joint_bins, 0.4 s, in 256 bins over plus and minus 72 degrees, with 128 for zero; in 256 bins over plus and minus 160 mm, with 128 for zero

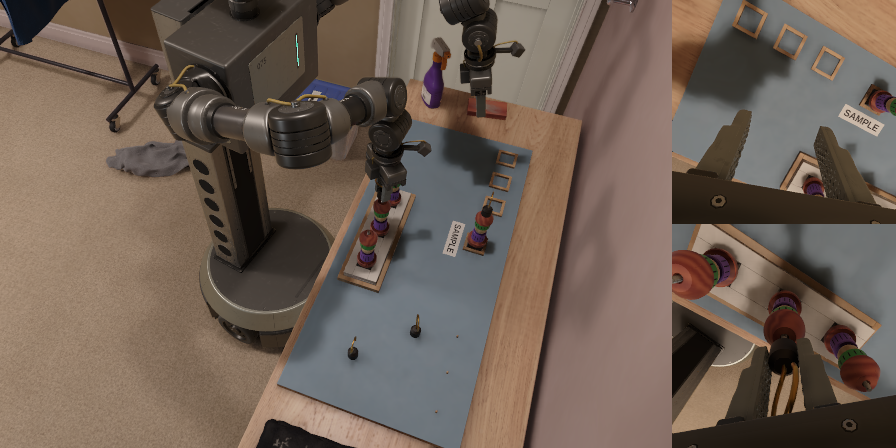R joints 116 13 -109 108 -70 20 -51, 478 -91 201, -1 0 -100, 82 -58 -1, 23. L joints 129 18 -121 95 -72 23 6, 581 204 298, 19 9 -98, 42 -91 0, 55. Torso joints 748. Camera 825 -878 1236, -31 51 -81, 86 52 0

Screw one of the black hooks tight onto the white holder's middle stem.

126 127 127 128 129 126 128 30 128 128 128 128 128 128 128 127 128
